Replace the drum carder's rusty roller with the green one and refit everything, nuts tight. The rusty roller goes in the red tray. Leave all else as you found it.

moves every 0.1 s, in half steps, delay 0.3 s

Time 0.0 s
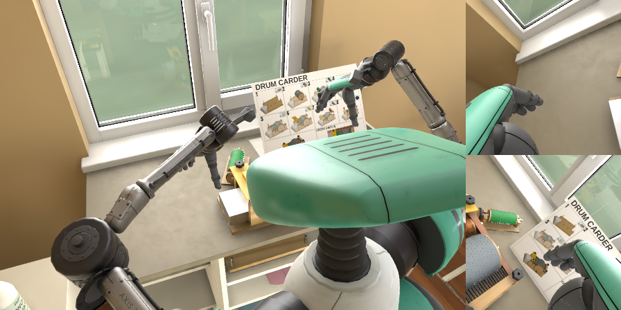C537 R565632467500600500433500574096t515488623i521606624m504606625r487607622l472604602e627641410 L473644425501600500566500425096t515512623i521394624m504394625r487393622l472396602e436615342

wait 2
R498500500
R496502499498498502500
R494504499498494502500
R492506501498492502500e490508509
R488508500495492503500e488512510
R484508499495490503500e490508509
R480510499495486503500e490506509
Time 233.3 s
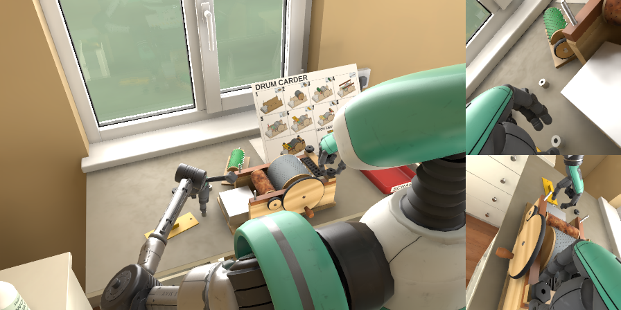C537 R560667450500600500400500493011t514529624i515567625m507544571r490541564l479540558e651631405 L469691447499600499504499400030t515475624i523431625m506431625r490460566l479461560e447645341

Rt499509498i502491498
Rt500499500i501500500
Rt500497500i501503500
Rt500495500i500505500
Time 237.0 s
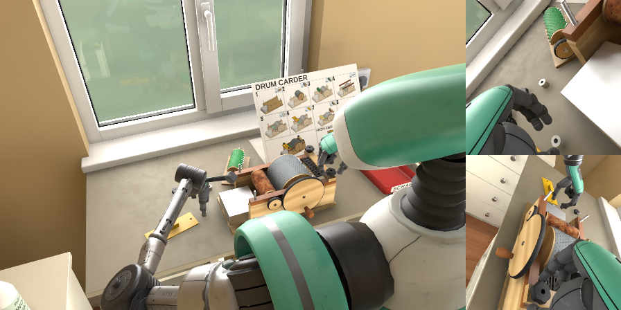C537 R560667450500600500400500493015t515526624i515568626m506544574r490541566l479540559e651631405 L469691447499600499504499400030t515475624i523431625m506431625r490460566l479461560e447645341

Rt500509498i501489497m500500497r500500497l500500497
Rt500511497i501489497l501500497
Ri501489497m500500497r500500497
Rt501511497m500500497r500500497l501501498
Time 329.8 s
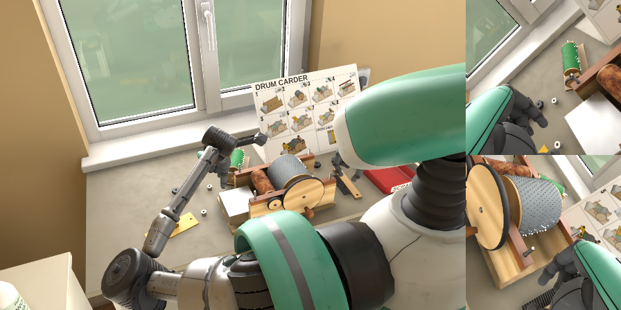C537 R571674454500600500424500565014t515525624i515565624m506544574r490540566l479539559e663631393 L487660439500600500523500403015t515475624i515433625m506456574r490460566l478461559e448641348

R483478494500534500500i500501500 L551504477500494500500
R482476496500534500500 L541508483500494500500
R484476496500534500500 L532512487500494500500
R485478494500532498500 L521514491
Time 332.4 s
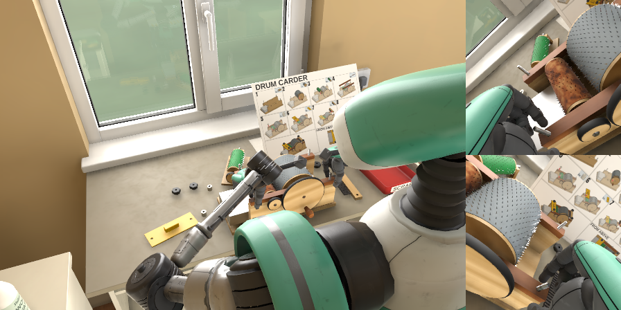C537 R561674451499600500470500595017t515524624i515569626m506543574r490540566l478539560e650641400 L506676433500600500530500405017t515476624i516431625m506456574r490460567l479461560e456649350

Ri501494500 Lt500496500i500504500
Rt500504500i500499500 Lt500496500i500504500
Rt500501499i500497499 Lt500496500i500505500
Rt500508498i501490497m500500499r500500499l501500499 Lt500496499i500504499r500500499
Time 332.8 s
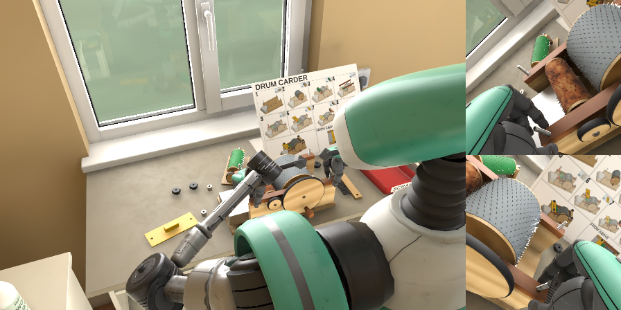C537 R561674451499600500470500595007t515530625i515562626m506543574r490540566l478539560e650641400 L506676433500600500530500405007t515469624i516436625m506457574r490460567l479461560e456649350

Rt501515495i503482494m500500497r500500497l501500497 Lt501489496i502512496m500500497r500500497l500500498
Rt502520493i504478492 Lt502482493i503518493l500500497
Rm500500497r500500497l501500497 Lt502481493i503518493m500500497r500500497
Rm500500497r500500497l501500497 Lt502480493i503519493m500500497r500500497l501500497
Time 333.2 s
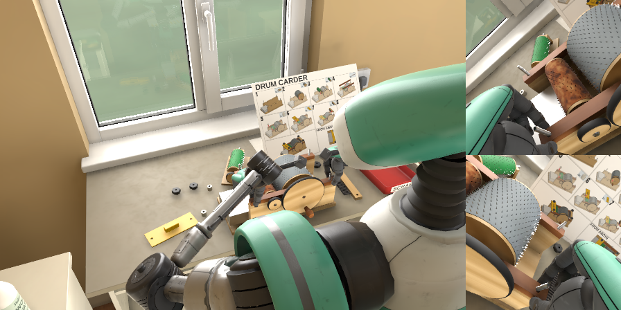C537 R561674451499600500470500595004t515532624i515561626m506543573r490540565l479539559e650641400 L506675434500600500530500405004t515467625i516438625m506456573r490460565l479461559e455649350

Rm500500497r500500497 Lm500500497r500500497
Rm500500497r500500497l500500498 Lm500500497r500500497l501499498
Rm500500497r500500497l500500498 Lm500500497r500500497l500500498
R500498500
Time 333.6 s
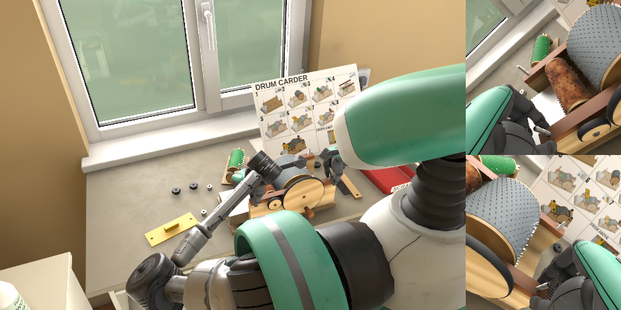C537 R561674451499600500470500595003t515533624i516560626m506544569r490540561l480539555e650641400 L506676433500600500530500405003t515466624i516439625m506456569r490460561l479461555e455649350

Rm500500497r500501498l500501498 L502498499m500500497r500499497l500500498
R498494500 L502494499
R498490500 L502490500m500500497l500499499
R498488500m500501498r499501499l500501499 L502488500
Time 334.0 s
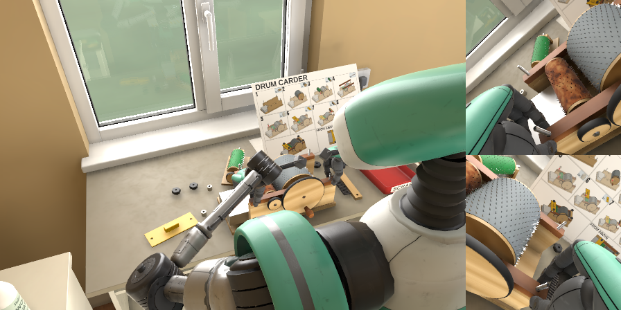C537 R561674451499600500470500595004t516533624i516560626m506544566r491540558l479539553e650641400 L506676433500600500530500405003t515466624i516439625m506456566r490460558l479461553e456649350

R498488500 L502488499m500499498r500499499l500499499
R498488500500500500500 L502488499
R498488500r500501499l500501499 L502488500
R498488500 L502488500r499498499l500499499
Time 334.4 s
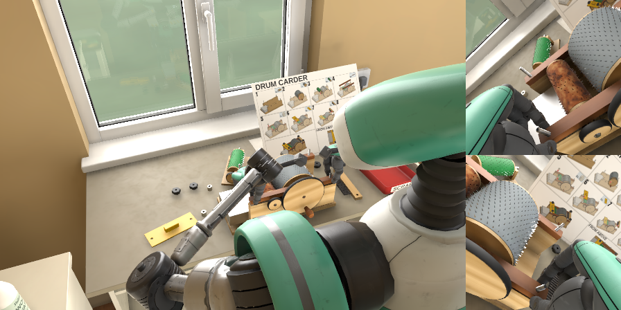C537 R561672451499600500470500595004t515533624i516560626m507545563r490541557l479541551e649640401 L506673433500600500530500405003t515466624i516438625m506456563r490459557l478460552e456649351

R499486498 L502488500
R499486498 L502488500
R498488500e499490506 L502488499
R498490500 L500488498
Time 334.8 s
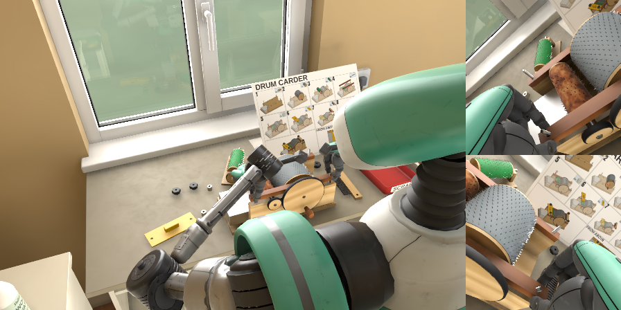C537 R561670451500600500470500595004t515533624i516560626m507545563r490542556l478542551e649640401 L506671433500600500531500405004t515466624i516438625m506455562r490457556l478458551e456648351

R498488500 L500488500
R498488500 L502488500
R498488500 L502488500
R499488498t504519494r500501499 L502488500
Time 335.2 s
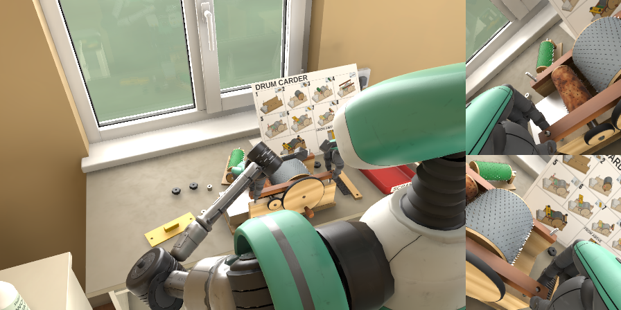C537 R561668451500600500470500595004t515533624i516560626m507545563r490542556l478542551e649638402 L506669433500600500530500405004t515466624i516438625m506455562r490457556l478458550e456647352

R499488498 L502488500
R498488500 L500488498
R498488500 L500488498
R498488500 L502488500
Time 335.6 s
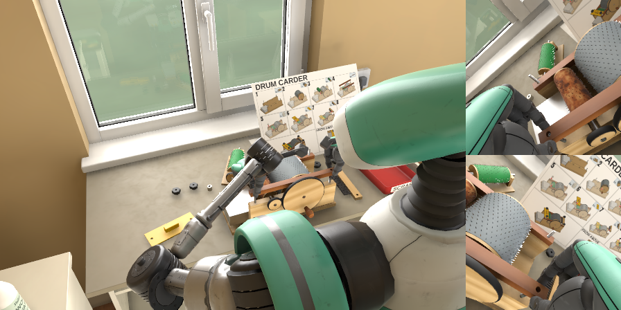C537 R561665451500600500470500595004t516533624i516560626m507545563r490543556l478542550e649638402 L506666434500600500530500405004t515466624i516438625m506455562r490457556l478458550e456647353

R498486500 L502488500
R499488498 L502490500
hold
R498498500
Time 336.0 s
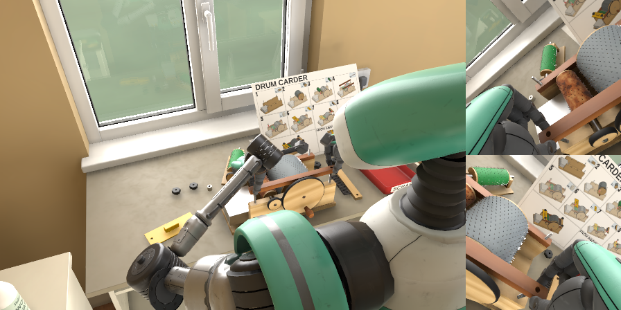C537 R561663451500600500470500595004t516533624i517560626m507545563r490543556l478542550e649637403 L506664433499600500531500405004t515466624i516438625m506455562r490457556l478458550e456646354

Lt504481493
hold
E508499
E531496
E564492
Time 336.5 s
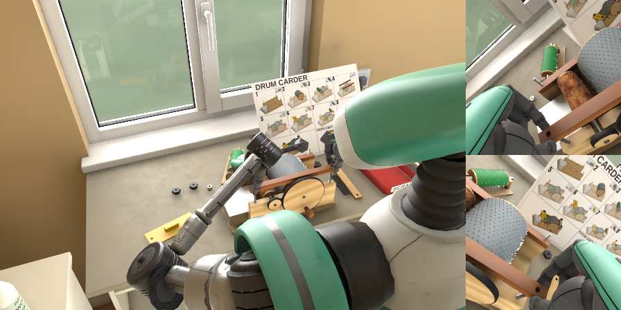C537 R561662451500600500470500595004t516533624i517560626m507545563r490543556l478542550e648637403 L506663434499600500531500405004t515466624i516438625m506455562r490457556l478458550e456646354

E594488
E611485
E610486
E590488
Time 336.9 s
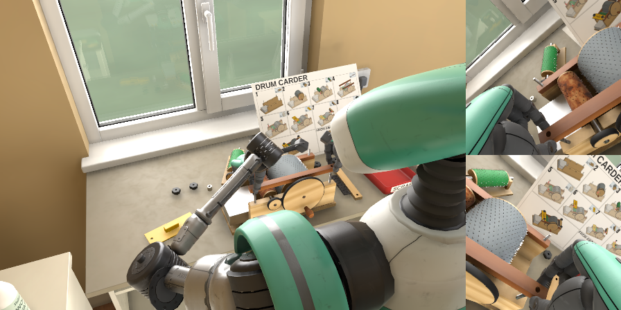C537 R561662451500600500470500595004t516533624i517560626m507545563r490543556l478542550e648637403 L506663434499600500530500405004t515466624i516438625m506455562r490457556l478458550e456646354

E556493
hold
hold
hold
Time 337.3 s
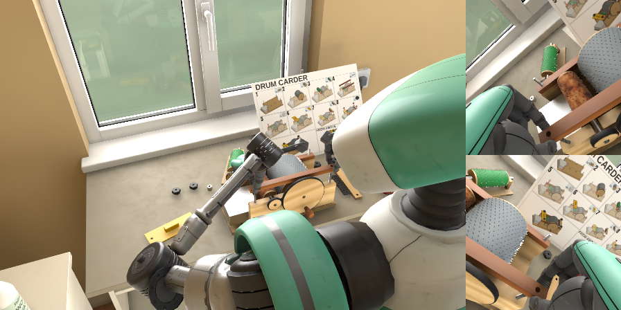C537 R561662451500600500470500595004t516533624i517560626m507545563r490543556l478542550e648637403 L506663434499600500530500405004t515466624i516438625m506455562r490457556l478458550e456646354

hold
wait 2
R497486500 L502486499
R496470498 L502472499499500498500e496486511
R490454497 L498454497
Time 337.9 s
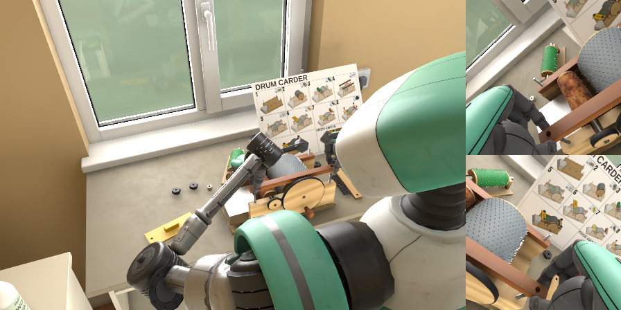C537 R561662451500600500470500595004t516533624i517560626m507545563r490543556l478542550e648637403 L506663434499600500530500405004t515466624i516438625m506455562r490457556l478458550e456646354

R482442497 L489440496500498500500
R465430495498496501500 L473430488
R447428488 L455428482500498500500
R427436482500496500500 L437436476
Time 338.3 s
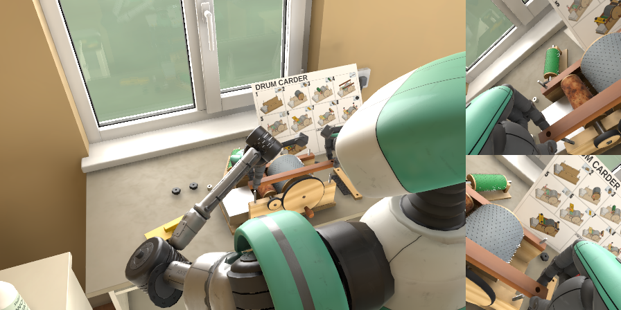C537 R560655451500600500470500595004t516533624i517560626m507545563r490543556l478542550e645635406 L505656433500600500531500405004t516466624i516438625m506455562r490457556l478458550e455642357

R412446476t505519493e413480541 L422448470499498498500
R404458472500496500500 L411460466499496498500
R399470470 L409470465500496500500
R397482470500496500500 L407480464500496500500
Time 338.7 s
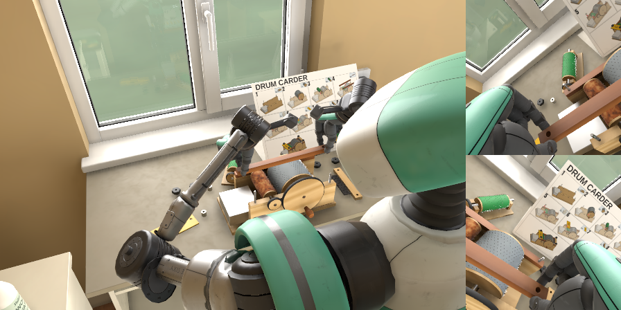C537 R548641448500600500467500595004t515533624i516560626m507545563r490543556l478542550e630632415 L494642429499600500533500405004t515466624i516438625m506455562r490457556l478458550e448637352

R397488470501496502500 L406486462
R395492471501496502500 L404492464500498500500
R395498468501496502500e412476501 L404498464500498500500
R395504468501496502500e424460501 L404506464500498500500e472464407
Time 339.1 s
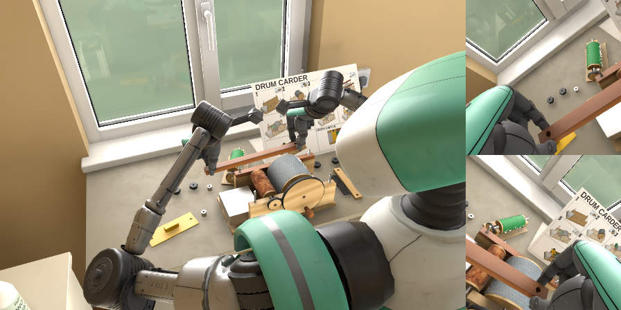C537 R525636442500600500465500594004t516533624i516560626m507545563r490543556l478542550e609629419 L471637421500600500536500407004t515466624i516438625m506455562r490457556l478458550e439633337

R397512470e434444501 L406514462500496500500
R401522472500496503500e438444496 L409524463500496500500
R408534474e438470486 L414534466e494444413
R421544478501496502500e441498480 L429542475500498500500e503480439
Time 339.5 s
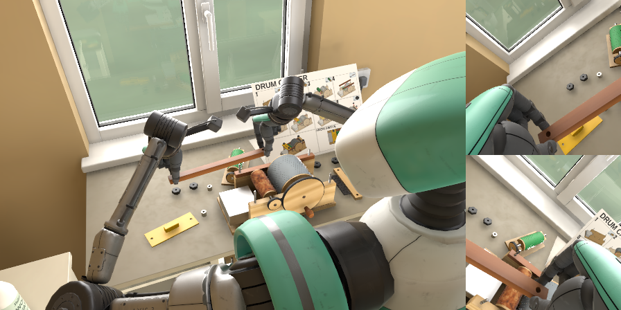C537 R503637435501600500462501593004t515533624i517560626m507545563r490543556l478542550e592620420 L450638413500600500538500408004t515466624i516438625m506455562r490457556l478458550e433625317

R432550482e450506479 L441548480e511524463
R438560486502498503500e458496482 L447560481500498500500e519552472
R440570486501496504500e462482484 L448572480500496503500
R449582487e465484485 L454586481
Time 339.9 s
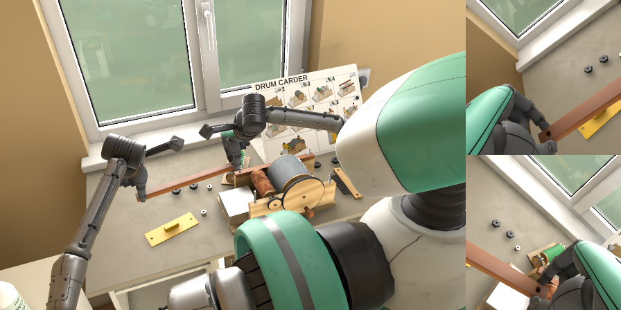C537 R486646430501600500460501592004t515533624i517560626m507545563r490543556l478542550e580617416 L433647407501600500540500408004t516466624i516438625m506455562r490457556l478458550e434622303

R457590491501496502500e467506481 L462594484500498500500
R465598495501496502500e473540476 L472600487500496500500
R475600497 L478602492
R484598500501496502500 L485598494498498501500
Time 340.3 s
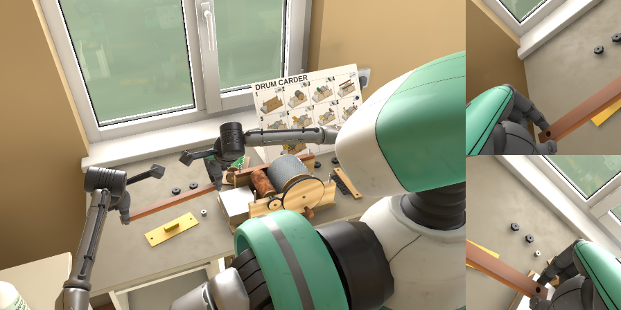C537 R475664427501600500457501591004t516533624i517560626m507545563r490543555l478542550e572615412 L423665403500600500542500409004t516466624i516438625m506455562r490457556l478458550e439633298

R490590503 L492590496
R494576502501498502500 L498576497501498502500
R498560501e495538481 L499560498501498502500
R500542500e498532484 L499544498
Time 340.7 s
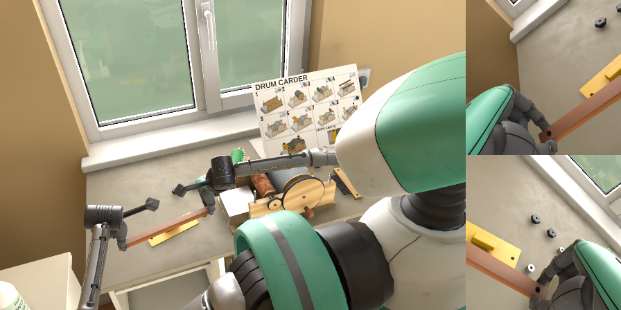C537 R470682427500600500455501589004t516533624i517560626m507545563r490543555l478542550e567626407 L419683402501600499544499410004t516466624i516438625m506455562r490457556l478458550e442640296

R502528499500500500500 L500528500
R502516499 L502514499
L500504500
hold
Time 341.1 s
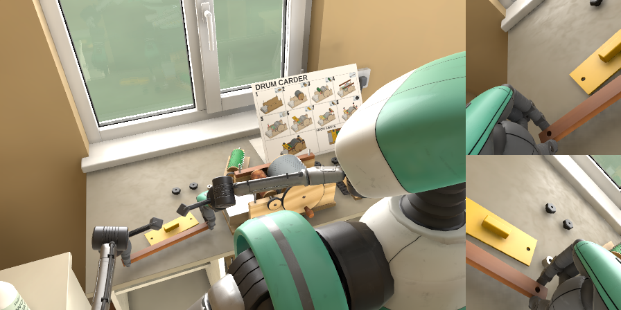C537 R469694428500600500455500589004t516533624i517560626m507545563r490543555l478542550e567632403 L419695401500600500545500411004t517466624i516438625m506455562r490457556l478458550e445644296

hold
R501500502
R501504502 L502504499
R501508502t505520493 L502508499
R500510500 L500510500500498500500
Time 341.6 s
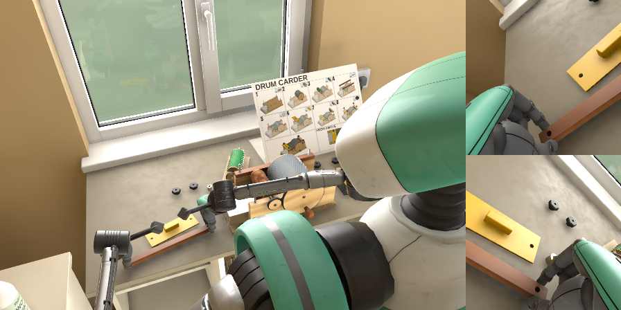C537 R469695427500600500455500589004t516533624i517560626m507545563r490543555l478542550e567632403 L419697402500600500545500411004t517466624i516438625m506455562r490457556l478458550e445644296

R500512500 L500510500
R502512499 L500512500
R500500500 L500498500
R500498500
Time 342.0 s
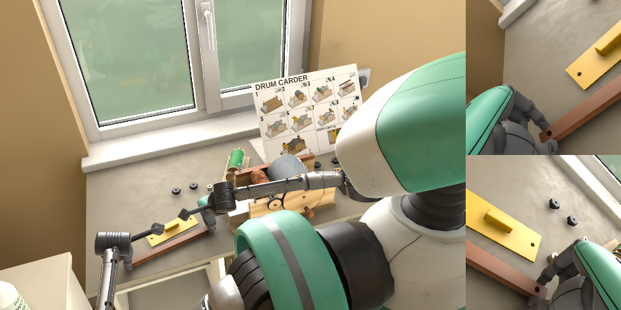C537 R469697428500600500455500589004t517533624i517560626m507545563r490543555l478542550e566633402 L419698402500600500546500411004t517466624i517438625m506455562r490457556l478458550e446645296

hold
R500500500
hold
Lt501482493i502520492
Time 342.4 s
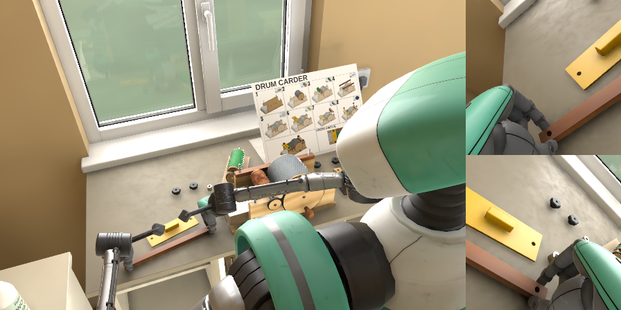C537 R469698428500600500455500589004t517533624i517560626m507545563r490543555l478542550e566633402 L419699402500600500546500411004t517466624i517438625m506455562r490457556l478458550e445645296

Rt504517494i502483493 Lt501484495i502517494
Rt501507498i500493498 Lt500493498i501507498
Rt500499500i500501500 Lt501500500i501500500
Lt501501500i501499500
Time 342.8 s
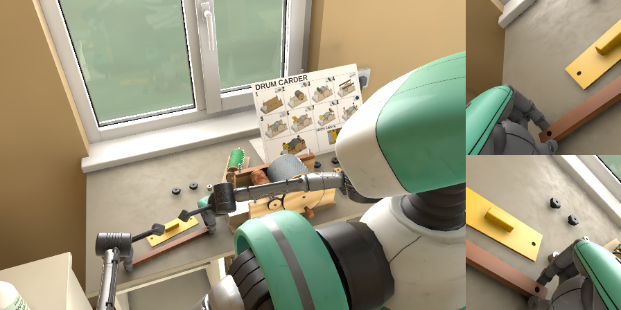C537 R469698428500600500455500589004t517533624i517560626m507545563r490543555l478542550e566633402 L419699402500600500546500411004t516466624i515439625m506455562r490457556l478458550e445645296

Rt500499500i500502500 Lt501501500i501498500
Rt501499500i500502500 Lt500502500i500498500
Rt501496500i500505500m500500501r500500501 Lt500505500i500496500m500500501
Rt500492500i499509500m500499505r500499502l500499501 Lt499507500i499494500m500501505r500501502l500501501
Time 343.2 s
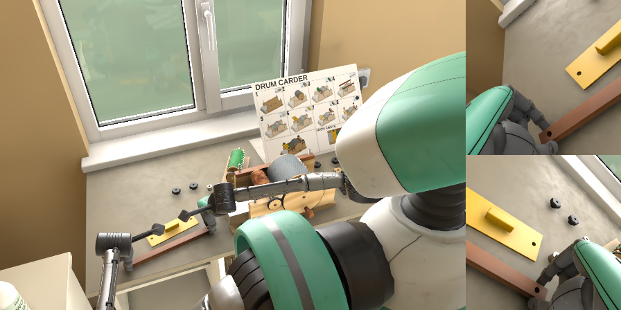C537 R469698428500600500455500589008t516530625i517561626m507545563r490543555l478542550e566633402 L419699402500600500546500411007t517468625i517436626m506455562r490457556l478458550e445645296

Rt498494500i498510500m500500506r500498506l501498505 Li499496500m500502507r500502506l501502505
Rt499498500i498508499m500500506r500499504l500498504 Lt499503500m500502508r500501504l500501504
Rt499500500m500500506r500499506l501499506 Lm500500506r501503504l501501506
Ri499500500r500499505 Lt499501500m500500502r500501505
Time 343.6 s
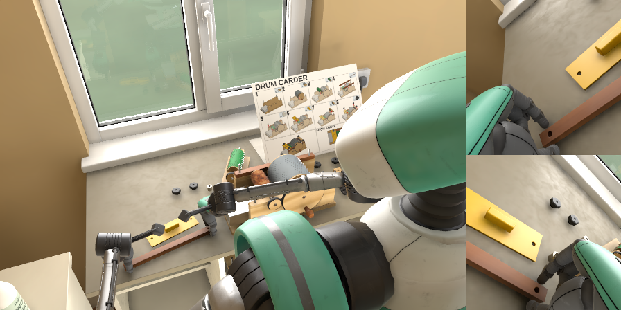C537 R469698428500600500455500589019t516523625i516571626m507544568r490541560l479540554e566633402 L419699402500600500546500411016t516475625i516431626m506457568r490459560l478460554e445645296

Ri500497501m500499503l500500504 Lm500500502l501501504
Rt499501500l500500502 Lm500499502r500499503
Ri501498500r500500501 Lm500499502
Ri501497500 Lr500500501
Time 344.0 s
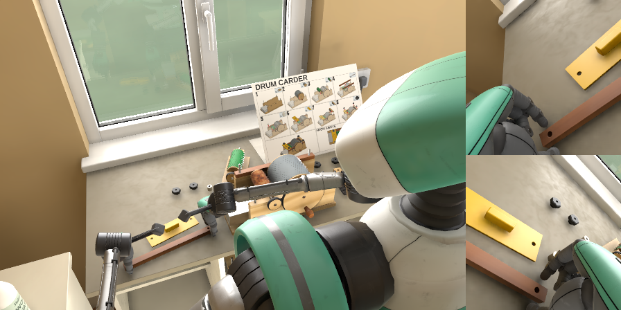C537 R469698428500600500455500589019t516524625i515573626m507544573r490540565l479539558e566633402 L419699402500600500546500411016t515475624i516431626m506457572r490460564l479461558e445645296

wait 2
Ri499498499 E486502
E458506
E424510
Ri500501500 E398514
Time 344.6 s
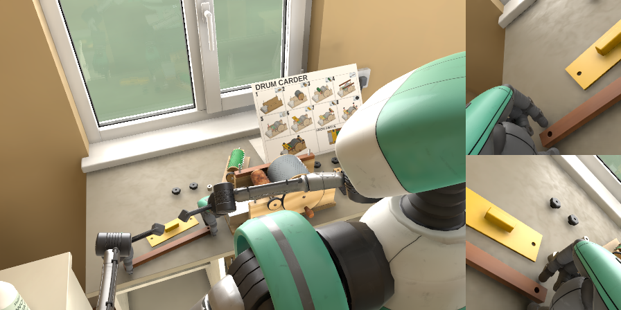C537 R469698428500600500455500589016t515525625i515569626m507543574r490540566l479539559e566633402 L419699402500600500546500411017t515476624i516431626m507456574r490460566l479461559e445645296

E389515
E400513
E429509
hold
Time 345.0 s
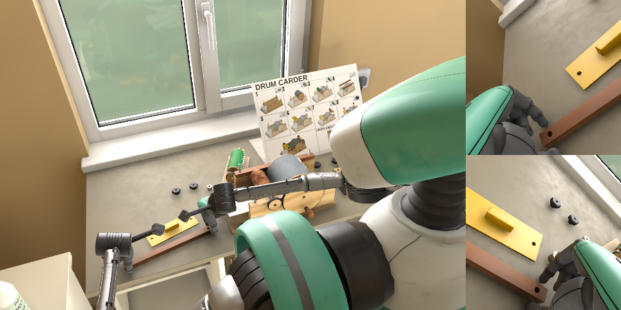C537 R469698428500600500455500589016t515525625i515569625m507543574r490540566l479539559e566633402 L419699402500600500546500411017t515476624i516431626m507456574r490460566l479461559e445645296

hold
hold
hold
hold
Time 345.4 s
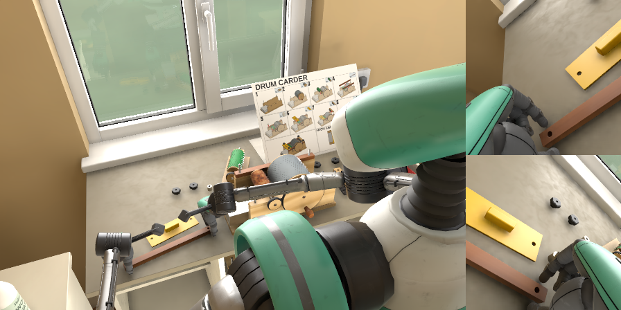C537 R469698428500600500455500589016t515525625i515569625m507543574r490540566l479539559e566633402 L419699402500600500546500411017t515476624i516431626m507456574r490460566l479461559e445645296

hold
R500496500 L501496498
R500484500 L501486498
R500470500 L500472500
R502452501 L501454502500502500500
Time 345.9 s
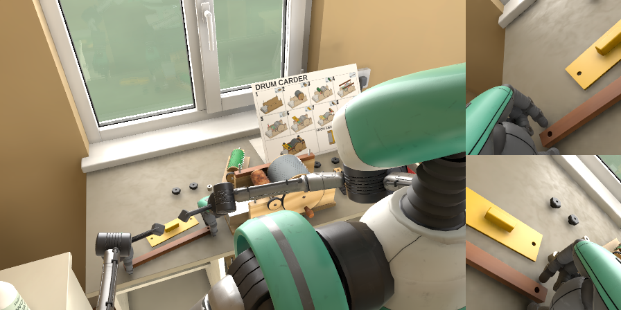C537 R469697428500600500455500589016t515525625i515569625m507543574r490540566l479539559e566633402 L419698401500600500546500411017t515476624i516431626m507456574r490460566l479461559e445645296

R503436503500502500500 L505440503
R511420507 L512428509500502500500
R518412511500502500500e521464529 L519420515500504500500
R532410521500504500500e530456535 L527420522
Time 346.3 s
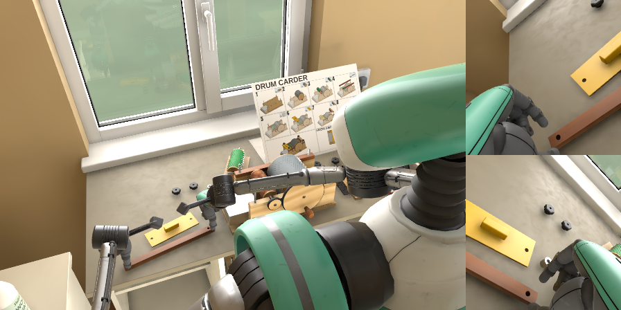C537 R470685428500600500456500590016t515525625i515569625m507543574r490540566l479539559e568630405 L419687402500600500545500411017t515476624i516431626m507456574r490460566l479461559e444642296

R542412528498504499500e541444540 L536430528
R555424535498504499500e552450539 L547440540501504498500
R565438542e561464535 L556446546
R574450547498504499500 L563454552500504500500
